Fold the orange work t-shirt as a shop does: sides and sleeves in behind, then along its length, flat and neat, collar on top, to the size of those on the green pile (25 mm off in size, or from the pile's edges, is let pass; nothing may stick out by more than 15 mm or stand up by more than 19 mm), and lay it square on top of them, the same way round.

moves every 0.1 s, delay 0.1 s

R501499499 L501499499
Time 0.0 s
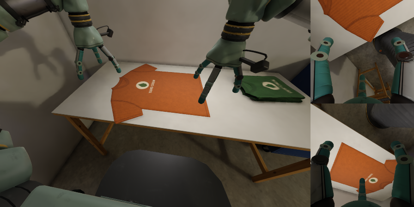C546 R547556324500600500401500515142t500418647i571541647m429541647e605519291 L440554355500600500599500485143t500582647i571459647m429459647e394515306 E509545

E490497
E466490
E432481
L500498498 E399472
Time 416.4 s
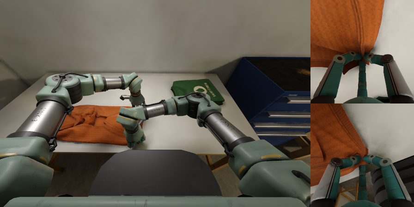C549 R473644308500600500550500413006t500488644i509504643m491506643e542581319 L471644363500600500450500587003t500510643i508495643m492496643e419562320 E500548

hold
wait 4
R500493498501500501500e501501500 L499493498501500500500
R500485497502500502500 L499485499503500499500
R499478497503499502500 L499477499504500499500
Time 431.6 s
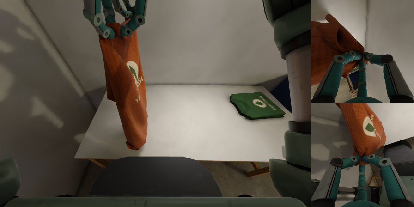C549 R478515311466588532546546424005t500488645i508503642m490505643e556499307 L478515368517585549450464579003t500510644i508496643m493496643e419494299 E500548

R492500499500500501500 L492500498500499502500
R486500499500499502500 L486501499
R482501499500499503500 L482502499500498503500
R480501499500499503500 L480503500500498503500
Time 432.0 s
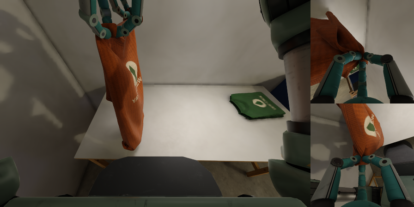C549 R476515312465588532546546424005t500488645i508503642m490505643e554499307 L476515368516586549451464579003t500510644i508496643m493496643e417494298 E500548

R479501500500499503500 L479503499500498504500
R478501499500498504500 L478503499501498504500
R477501499 L478503499501498504500
R477501499500498504500 L477503499500498504500
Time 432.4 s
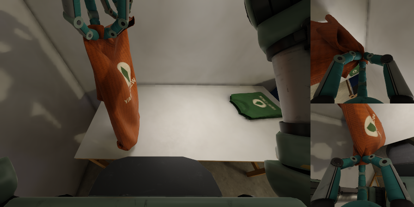C549 R469516312462587532546548425005t500488645i508503642m490505643e549500308 L469517369511586549450462578003t500510644i508496643m493496643e414494297 E500548

R477501499501499504500 L476503500500498504500
R477501499501499504500 L477503500500498504500
R478501499500499504500 L478504500500498504500
R479501499500499504500 L480503499500498504500
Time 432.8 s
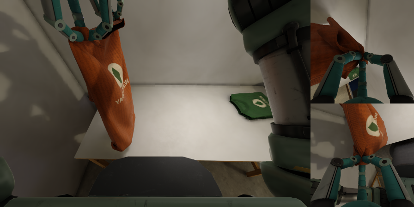C549 R461517312458585531545550426005t500488645i508503642m490505643e544502309 L460518369506587550450460577003t500510644i508496643m493496643e410495295 E500548

R481501499 L482503499500498504500
R484500499500499503500 L484502499501498503500
R487500499500499502500 L487501499501498503500
R492499498m523488484 L492500499
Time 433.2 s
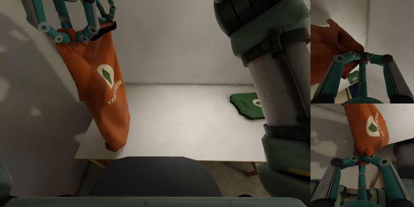C549 R454517313455584531544551426005t500488645i508503642m490505643e539504309 L454520369502587550450458576003t500510644i508496643m493496643e407495293 E500548

hold
hold
hold
hold
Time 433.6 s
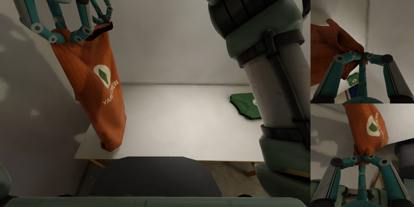C549 R451518313454583530544551426005t500488645i508503642m490505643e537504309 L451520370500586550450457575003t500510644i508496643m493496643e406495293 E500548

L501498498
hold
R501499498
hold
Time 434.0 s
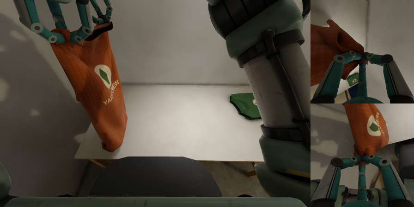C549 R451518313454583530544551426005t500488645i508503642m490505643e537504309 L451520370500586550450457575003t500510644i508496643m493496643e406495293 E500548

L502498498
hold
hold
L502499498
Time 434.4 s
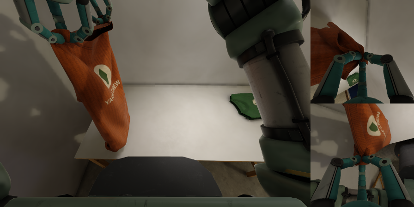C549 R451518313454583530544551426005t500488645i508503642m490505643e537504309 L451520369500586550450457575003t500510644i508496643m493496643e406495293 E500548

hold
hold
hold
hold
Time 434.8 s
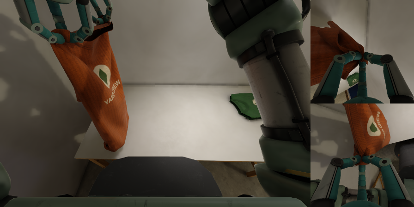C549 R451518313454583530544551426005t500488645i508503642m490505643e537504309 L451520369500586550450456575003t500510644i508496643m493496643e406495293 E500548

hold
hold
hold
hold
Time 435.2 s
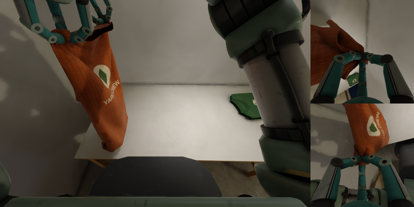C549 R451518313454583530544551426005t500488645i508503642m490505643e537504309 L451520369500586550450457575003t500510644i508496643m493496643e406495293 E500548

hold
hold
hold
hold
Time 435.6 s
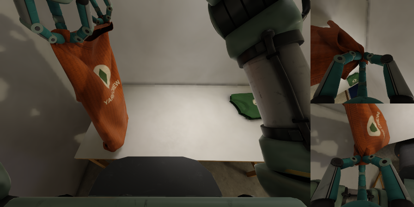C549 R451518313454583530544551426005t500488645i508503642m490505643e537504309 L451520369500587550450457575003t500510644i508496643m493496643e406495293 E500548

hold
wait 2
R506502500 L505502500500501500500
R510505501e506510507 L509505501500501499500
R514508503500500499500 L514508502500501498500
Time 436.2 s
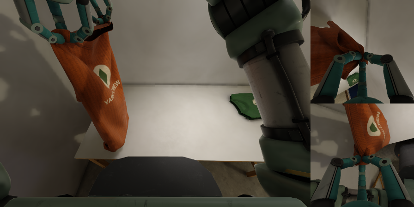C549 R451518313454583530544551426005t500488645i508503642m490505643e537504309 L451520369500586550450457575003t500510644i508496643m493496643e406495293 E500548

R516510503 L516510503500501498500
R517510503500501498500 L518511504500501498500
R518511502 L518511503500502498500
R519511502500501498500 L519510503500502497500
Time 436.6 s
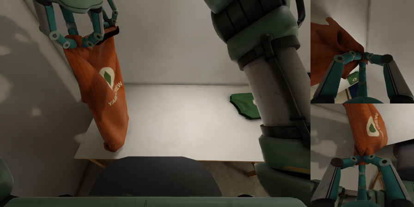C549 R456521314455584530545551426005t500488645i508503642m490505643e540507311 L456524371502587550450458576003t500510644i508496643m493496643e407497295 E500548

R519511502500501498500 L519511502500502497500
R521510502500501497500 L521510503501502497500
R522510502500501497500 L522510503501502497500
R524509502500501497500 L523509503
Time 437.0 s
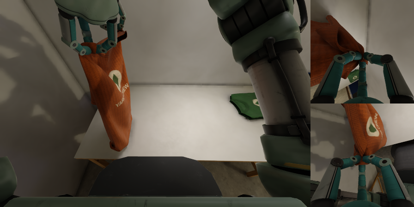C549 R461525316457585531545550426005t500488645i508503642m490505643e545509313 L462528372506587550450460577003t500510644i508496643m493496643e408499298 E500548

R524508502500501497500 L524508502500501497500
R525507502500501496500 L526507502500502497500
R526506501500501496500 L527506502500502496500
R528505501500502495500 L527506502499502497500
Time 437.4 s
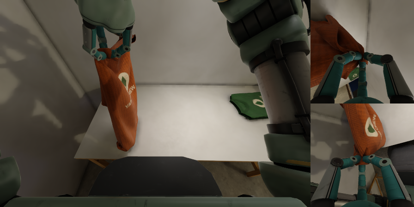C549 R469529317461586531546548425005t500488645i508503642m490505643e551510314 L469531373510586550450461578003t500510644i508496643m493496643e411502301 E500548

R529505501499502495500 L528506501499502497500
R530504501499502495500 L529505501499502497500
R530504501499501495500e521504501 L530504501499502497500
R529504501499502495500 L530505501499501497500
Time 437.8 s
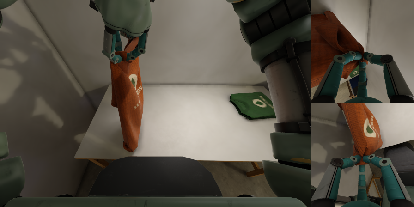C549 R478531318466589532547545424005t500488645i508503642m490505643e558510314 L478533374514586548451464579003t500510644i508496643m493496643e416503305 E500548

R529505501498502495500 L530505501499501497500
R528506500498502495500 L529506501500502497500
R528507500499502495500 L527507500499502497500
R526508499499501495500 L526508500499502497500
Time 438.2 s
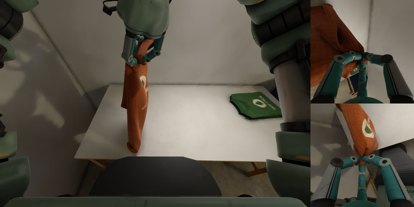C549 R487533319472591531547541422005t500488645i508503642m490505643e565511313 L488536375518587547451467580003t500510644i508496643m493496643e422505308 E500548

R525509498499501495500 L525509499499501497500
R524510498499501495500 L524510499499501497500
R523511498499501496500 L523511499499501497500
R522512499499501496500 L522512498
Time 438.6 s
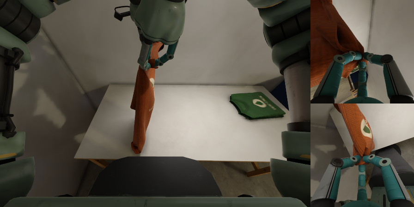C549 R496537319477593530549538421005t500488645i508503642m490505643e571511312 L496539375521587545451469582003t500510644i508496643m493496643e427507310 E500548

R522513498499501496500 L522514498499501498500
R521514498499501496500 L521515498499501498500
R520515498499501496500 L520515499499501498500
R519516498498501497500 L519515499499501498500
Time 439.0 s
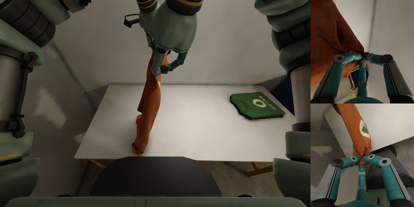C549 R503541319482594529549535420005t500488645i508503642m490505643e577513312 L503544375524587544451472583003t500510644i508496643m493496643e431510313 E500548

R518516498498501497500 L519516499499501498500
R517516498499501497500 L517516499499501498500
R516516499499501497500 L516517498499501498500
R515516499499501497500 L515517498499501498500
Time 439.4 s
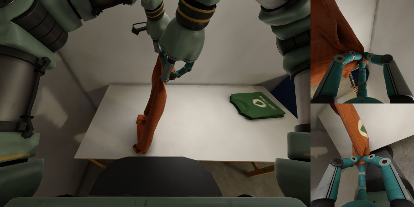C549 R510547319485595528550531419005t500488645i508503642m490505643e582517311 L510549376526587542452474584003t500510644i508496643m493496643e435513315 E500548

R514516498499501497500 L514516498499501499500
R513515498499501497500 L513515499498501499500
R512515498 L512514499
R511514498499501498500 L511514498499500499500
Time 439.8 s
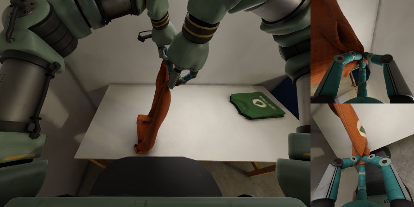C549 R515553319489596527550529418005t500488645i508503642m490505643e586520311 L515555375528587540452476585003t500510644i508496643m493496643e438517317 E500548

R510513498 L510513498499500499500
R506508498
R502503498500500499500 L503503499
R500500498
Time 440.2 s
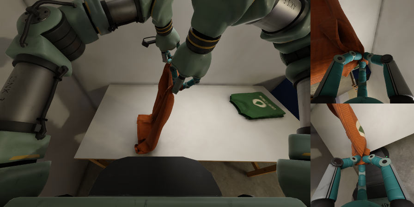C549 R518557319490596526549527417005t500488645i508503642m490505643e589523311 L518560375529587539452478585003t500510644i508496643m493496643e440520318 E500548

hold
hold
hold
R499498499
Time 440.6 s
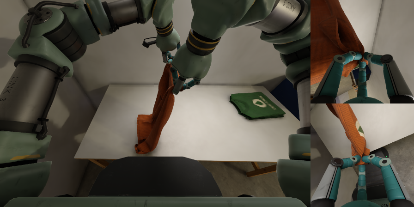C549 R519558319491596526550527417005t500488645i508503642m490505643e589523311 L519560375529587539452478585003t500510644i508496643m493496643e441520318 E500548

R498498500 L498500499
L497500499
hold
hold
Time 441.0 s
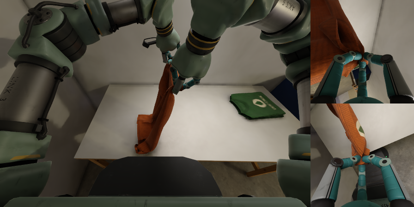C549 R518558319491596526550527417005t500488645i508503642m490505643e589523311 L518560376529587539452478585003t500510644i508496643m493496643e440520318 E500548

hold
hold
hold
R499499498
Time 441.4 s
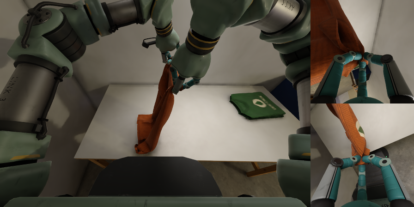C549 R518558319491596526550527417005t500488645i508503642m490505643e589523311 L518560376529587539452478585003t500510644i508496643m493496643e440521319 E500548

Re499505502
hold
hold
hold
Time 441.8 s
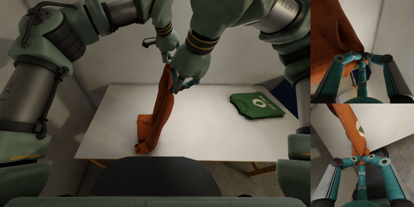C549 R518558319491596526550527417005t500488645i508503642m490505643e588523311 L518560376529587539452478585003t500510644i508496643m493496643e440520319 E500548

hold
hold
hold
hold
hold
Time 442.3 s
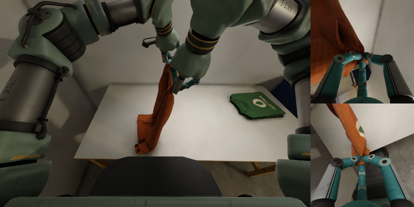C549 R518558319491596526550527417005t500488645i508503642m490505643e588523311 L518560376529587539452478585003t500510644i508496643m493496643e440520318 E500548

hold
R499498498 L499498499
hold
Re500502499 Le504504500
R499498498e500503498 L499498498e504505499
R499498498e499505497 L499498498e505508498
Re499505496 Le506508497
Re499506495 Le507510497
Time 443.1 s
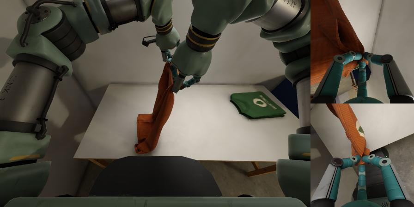C549 R518556319491596526550527417005t500488645i508503642m490505643e588522311 L518558376529587539452478585003t500510644i508496643m493496643e440519318 E500548

Re499506494 Le508511496
Re498507493 Le509512495
Re498508492 Le510513494
Re498508492 L499497498e511514494
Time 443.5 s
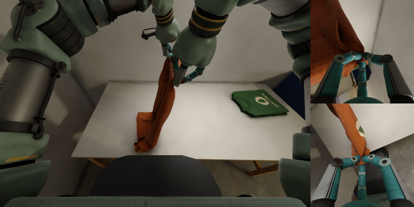C549 R518549319491596526550527417005t500488645i508503642m490505643e588517309 L518552376529587539452478585003t500510644i508496643m493496643e442516317 E500548

Re497508491 Le512514494
Re497508491 Le513514493
Re497509490 Le514515493
Re497509490 Le515516492
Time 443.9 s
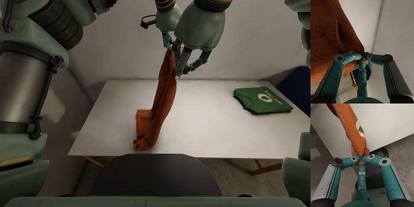C549 R518540319491596526550527417005t500488645i508503642m490505643e587510306 L518542376529587539452478585003t500510644i508496643m493496643e445511314 E500548

Re496509489 Le516516492
Re496509489 Le517516492
Re496509490 Le517515492
Re496508491 L499499498e517514493
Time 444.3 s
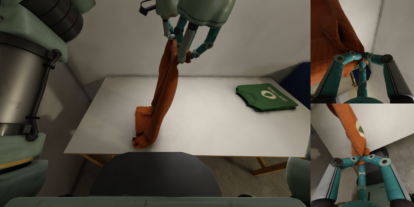C549 R518530319491596526550527417005t500488645i508503642m490505643e586504303 L518533376529588539452478585003t500510644i508496643m493496643e449506312 E500548

Re496507492 Le516513494
Re497507493 Le514512495
Re497506494 Le513511496
R499500498 L499500499
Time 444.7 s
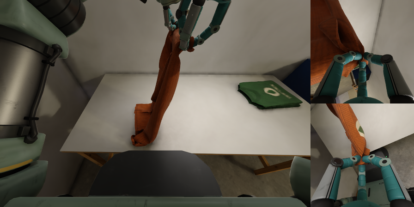C549 R518523319491596526550527417005t500488645i508503642m490505643e585498299 L518525376529588539452478585003t500510644i508496643m493496643e453502309 E500548

Re499504498 Le509507498
hold
hold
hold
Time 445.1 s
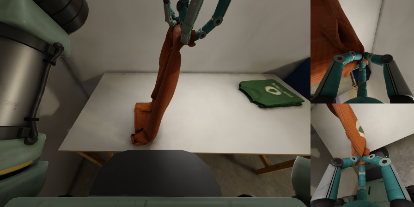C549 R518520319491596526550527417005t500488645i508503642m490505643e584497298 L518523376529587539452478585003t500510644i508496643m493496643e455501308 E500548

hold
hold
R499499499
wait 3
R498499498 L498499498
R497499498 L497499498 B500499500
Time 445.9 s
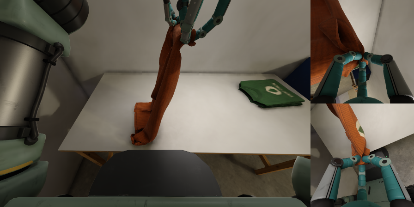C549 R518520319491596526550527417005t500488645i508503642m490505643e584496298 L518523376529587539452478585003t500510644i508496643m493496643e455501308 E500548

R496499498 L495499498 B500497500
R495499498 L494499498 B500496500
R494499498 L494499498 B500495500
R492499498 L493499498 B500494500
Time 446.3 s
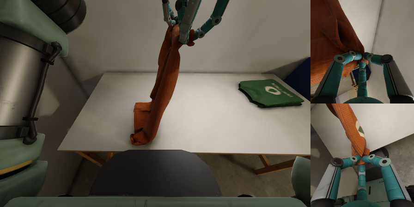C549 R517520319491596526550527417005t500488645i508503642m490505643e583496298 L517522376529587539452478585003t500510644i508496643m493496643e454501308 E500548

R490499498 L490499498 B500492500
R489499499 L489499498 B500491500
R488499499 L487499498 B500490500
R487499499 L487500498 B500490500
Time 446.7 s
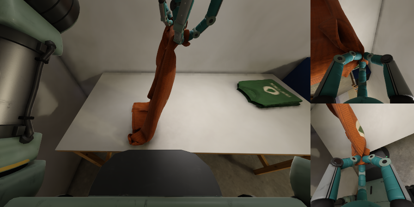C549 R514520319491596526550527417005t500488645i508503642m490505643e581496299 L514522376529587539452478585003t500510644i508496643m493496643e451501308 E500548

R485499498 L485499499 B500489500
R484499498 L484499499 B500488500
R483499498 L483499498 B500486500
R483499498 L482499498 B500486500
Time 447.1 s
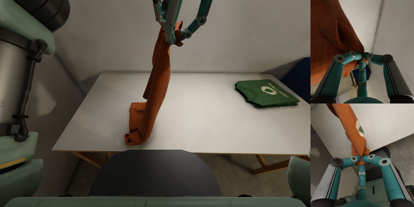C549 R509520319491596526550527417005t500488645i508503642m490505643e576495300 L509522376529587539452478585003t500510644i508496643m493496643e446500308 E500548

R482499498 L482499498 B500485500
R481498498 L480499498 B500485500
R479498498 L479499498 B500484500
R479498499 L479499498 B500484500
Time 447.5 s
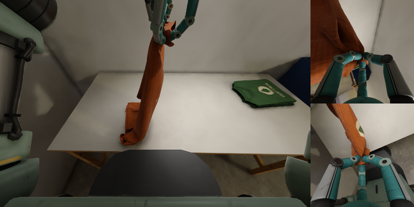C549 R503520319491596526550527417005t500488645i508503642m490505643e571494301 L503523376529587539452478585003t500510644i508496643m493496643e440501308 E500548

R478499499 L479499498 B500483500
R478499499 L478499498 B500483500
R478499498 L478499499 B500482500
R478499498 L478499499 B500482500
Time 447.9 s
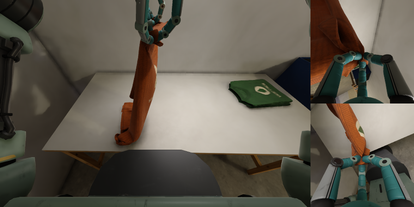C549 R496520319491596526550527417005t500488645i508503642m490505643e564493302 L496523376529587539452478585003t500510644i508496643m493496643e433501308 E500548

R478499498 L478499499 B500482500
R478499498 L478499498 B500483500
R478499498 L477499498 B500483500
R478499498e478502503 L477499498 B500483500
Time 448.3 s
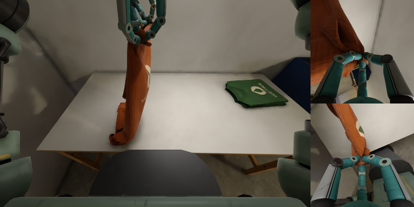C549 R489520319491596526550527417005t500488645i508503642m490505643e557493302 L489523376529587539452478585003t500510644i508496643m493496643e427501307 E500548

R478499498e477503502 L477499499 B500482500
R479499498 L479499499 B500483500
R480499499 L480499499 B500483500
R480498499 L481498498 B500484500
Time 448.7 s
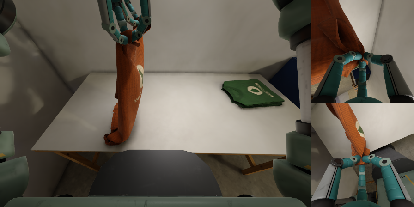C549 R482520319491596526550527417005t500488645i508503642m490505643e550493302 L482522376529587539452478585003t500510644i508496643m493496643e422502306 E500548

R480498498 L480498498 B500484500
R481498498 L482499498 B500485500
R482499498 L482499498 B500486500
R484499499 L483499498 B500486500
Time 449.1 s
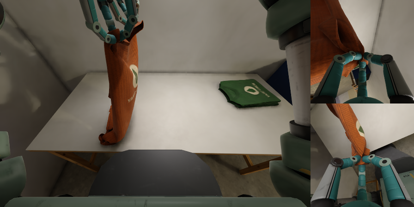C549 R475520319491596526550527417005t500488645i508503642m490505643e543492301 L475522376529587539452478585003t500510644i508496643m493496643e417502305 E500548

R484499498 L484499499 B500487500
R486499498 L485499499 B500488500
R487499498 L488498498 B500489500
R488498498 L487498498 B500490500
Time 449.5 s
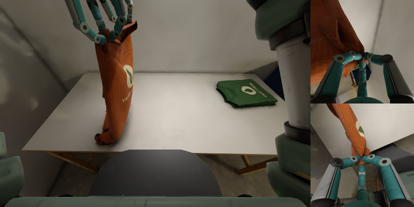C549 R469520319491596526550527417005t500488645i508503642m490505643e538492300 L469522376529587539452478585003t500510644i508496643m493496643e413503304 E500548

R489498498 L489498498 B500491500
R491498498 L491499499 B500492500
R492499498 L492499499 B500493500
R494499499 L494499499 B500494500
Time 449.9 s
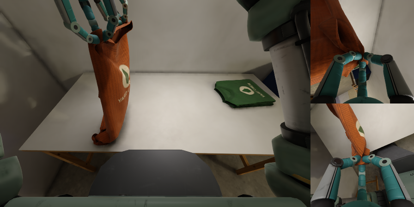C549 R466520319491596526550527417005t500488645i508503642m490505643e534492299 L466522376529587539452478585003t500510644i508496643m493496643e411503303 E500548

R495499499 L495498499 B500496500
R496498499 L496498498 B500497500
B500498500
R499499498
